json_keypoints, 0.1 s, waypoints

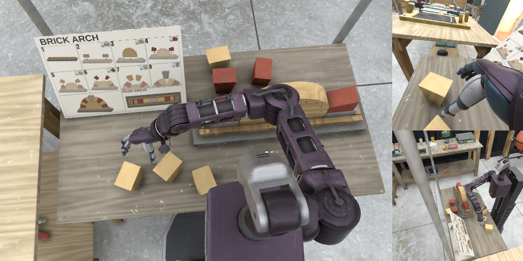R 253 279 892, -48 15 -86, 31 95 0, 76, tips 13 -5 104, 17 84 106, 3 83 105, -10 84 102, -23 84 88. Base. Camera 6 105 1873, 32 1 -95, 2 -100 0
{"arm": {"points": [310.6, 260.6, 995.9, 237.9, 233.1, 892.7, 267.4, 324.7, 892.3], "thumb": [12.5, -5.3, 104.4], "index": [17.3, 83.6, 105.7], "middle": [3.4, 83.3, 105.2], "ring": [-10.3, 83.6, 102.1], "little": [-23.2, 83.7, 88.1]}, "base": [0.0, 0.0, 0.000]}

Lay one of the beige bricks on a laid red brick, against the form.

{"arm": {"points": [300.4, 275.9, 987.1, 227.8, 249.6, 883.6, 257.9, 340.5, 883.7], "thumb": [13.1, -5.3, 104.9], "index": [17.7, 83.6, 105.6], "middle": [2.9, 83.7, 105.7], "ring": [-10.1, 83.6, 102.6], "little": [-23.7, 82.2, 88.6]}, "base": [0.5, -0.6, -0.001]}
